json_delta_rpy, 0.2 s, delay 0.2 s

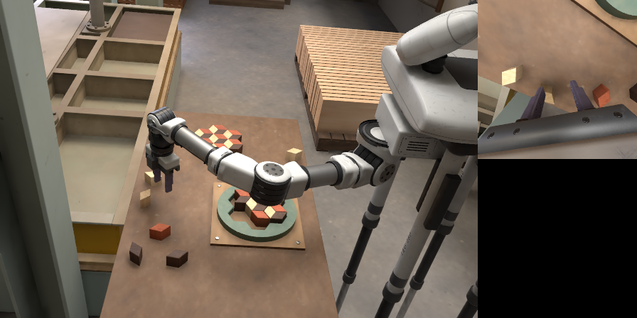R 845 -29 91, -1 1 -100, -67 75 1, 50. Base. Camera 683 1073 1020, -4 -80 -59, -100 -1 9

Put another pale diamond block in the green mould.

{"arm": {"position": {"x": 10.2, "y": -0.3, "z": -7.0}, "rotation": {"roll": 0.1, "pitch": 0.1, "yaw": -0.7}}}
